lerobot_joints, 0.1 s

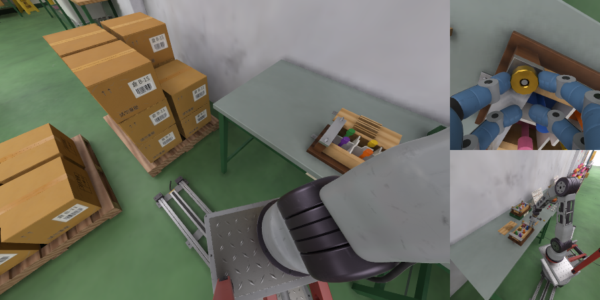R joints 86 16 131 12 30 -156, 349 -407 97, 11 -6 -99, 49 87 0, 23, tips 18 -19 147, 18 19 147, -18 11 144, -18 -11 144. Torso joints 381. Base. Camera 292 175 519, 54 -12 -83, -21 -98 0
{"j1.pos": 85.7, "j2.pos": 15.6, "j3.pos": 131.0, "j4.pos": 11.7, "j5.pos": 30.1, "j6.pos": -156.5, "grip.pos": 18, "thumb_x.pos": 18.4, "thumb_y.pos": -19.4, "thumb_z.pos": 146.8, "index_x.pos": 18.4, "index_y.pos": 19.2, "index_z.pos": 146.7, "middle_x.pos": -18.4, "middle_y.pos": 11.2, "middle_z.pos": 144.2, "ring_x.pos": -18.4, "ring_y.pos": -11.0, "ring_z.pos": 144.3, "t1.pos": 380.8, "forward.pos": 0.0, "left.pos": 0.0, "turn_left.pos": 0.0}

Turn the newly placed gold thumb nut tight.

{"j1.pos": 85.2, "j2.pos": 15.3, "j3.pos": 131.5, "j4.pos": 9.0, "j5.pos": 27.9, "j6.pos": -134.4, "grip.pos": 5, "thumb_x.pos": 18.4, "thumb_y.pos": -0.9, "thumb_z.pos": 139.2, "index_x.pos": 18.4, "index_y.pos": -6.2, "index_z.pos": 135.2, "middle_x.pos": -18.4, "middle_y.pos": -5.7, "middle_z.pos": 135.9, "ring_x.pos": -18.4, "ring_y.pos": 5.2, "ring_z.pos": 136.1, "t1.pos": 380.8, "forward.pos": 0.0, "left.pos": 0.0, "turn_left.pos": 0.0}
